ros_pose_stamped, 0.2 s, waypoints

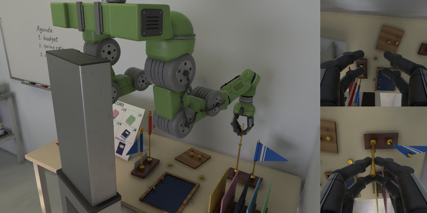R 584 -168 267, 0 -1 -100, 26 -97 1, 2, tips 18 -9 147, 18 8 147, -18 6 145, -18 -6 146. L 547 195 333, 0 0 -100, 35 -94 0, 34, tips 18 25 147, 18 -25 146, -18 -25 146, -18 25 146. Base. Camera -428 -737 815, 62 70 -36, 75 -66 2
right_pose: {position: {x: 0.5841, y: -0.1682, z: 0.2674}, orientation: {x: 0.992, y: 0.130, z: -0.002, w: 0.003}}
right_gripper: {position: 0.0017}
right_thumb: {thumb_x: 0.0184, thumb_y: -0.0095, thumb_z: 0.1471}
right_index: {index_x: 0.0184, index_y: 0.0082, index_z: 0.1473}
right_middle: {middle_x: -0.0184, middle_y: 0.0059, middle_z: 0.1455}
right_ring: {ring_x: -0.0184, ring_y: -0.0056, ring_z: 0.1456}
left_pose: {position: {x: 0.5473, y: 0.1951, z: 0.3332}, orientation: {x: 0.984, y: 0.180, z: 0.000, w: 0.000}}
left_gripper: {position: 0.0344}
left_thumb: {thumb_x: 0.0184, thumb_y: 0.0253, thumb_z: 0.1467}
left_index: {index_x: 0.0184, index_y: -0.0251, index_z: 0.1465}
left_middle: {middle_x: -0.0184, middle_y: -0.0251, middle_z: 0.1465}
left_ring: {ring_x: -0.0184, ring_y: 0.0248, ring_z: 0.1465}
base: {forward: 0.0000, left: 0.0000, turn_left: 0.000}

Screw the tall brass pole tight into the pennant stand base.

right_pose: {position: {x: 0.5843, y: -0.1624, z: 0.2678}, orientation: {x: 0.999, y: -0.033, z: -0.002, w: 0.002}}
right_gripper: {position: 0.0000}
right_thumb: {thumb_x: 0.0188, thumb_y: -0.0002, thumb_z: 0.1430}
right_index: {index_x: 0.0174, index_y: -0.0047, index_z: 0.1420}
right_middle: {middle_x: -0.0184, middle_y: -0.0033, middle_z: 0.1412}
right_ring: {ring_x: -0.0184, ring_y: 0.0039, ring_z: 0.1409}
left_pose: {position: {x: 0.5473, y: 0.1949, z: 0.3335}, orientation: {x: 0.984, y: 0.180, z: 0.000, w: 0.001}}
left_gripper: {position: 0.0346}
left_index: {index_x: 0.0184, index_y: -0.0254, index_z: 0.1470}
left_middle: {middle_x: -0.0184, middle_y: -0.0254, middle_z: 0.1470}
left_ring: {ring_x: -0.0184, ring_y: 0.0254, ring_z: 0.1470}
base: {forward: 0.0001, left: -0.0001, turn_left: 0.000}
